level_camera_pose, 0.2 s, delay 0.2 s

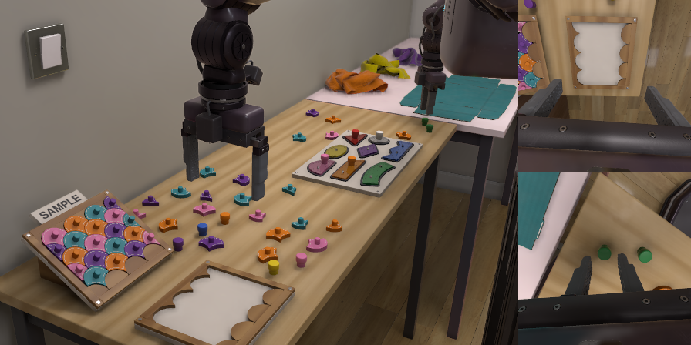R 524 553 1768, 0 100 0, 13 0 -99, 34. L -47 373 815, 0 100 0, 84 0 -54, 110. Base. Camera 609, 1 40 92, 100 -1 0
R631638692500600500513500401034 L488593454500600500584500446110 B500500500

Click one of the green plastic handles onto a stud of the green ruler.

R631644692 L488593454500600500584500445110
